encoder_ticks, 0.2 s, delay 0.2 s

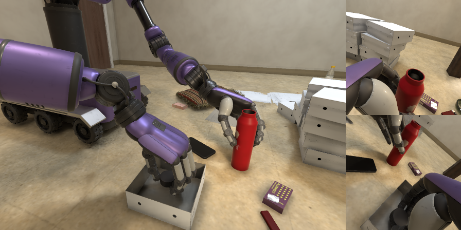R joints 45 47 -55 99 14 -45 49, 735 -355 43, -1 0 -100, 98 19 -1, 44, tips 27 44 217, 37 118 220, 7 111 219, -22 108 213, -49 112 191. L joints 57 -1 -54 59 -20 -32 115, 964 -153 123, 31 -68 -67, -91 -42 1, 59, tips 27 -38 218, 37 -121 220, 7 -124 219, -21 -115 212, -48 -120 191. Torso joints 22. Camera 905 -770 466, -32 86 -40, 94 35 1
2556,2579,1417,3175,2206,1540,2603,44,27,44,217,37,118,220,7,111,219,-22,108,213,-49,112,191,2697,2032,1431,2717,1816,1681,3361,59,27,-38,218,37,-121,220,7,-124,219,-21,-115,212,-48,-120,191,22

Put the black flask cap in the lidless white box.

2546,2566,1420,3153,2184,1559,2610,30,29,67,212,36,102,216,8,106,217,-22,108,213,-49,112,191,2693,2029,1434,2709,1798,1688,3370,44,24,-77,207,36,-97,213,8,-108,215,-20,-112,211,-48,-120,191,22
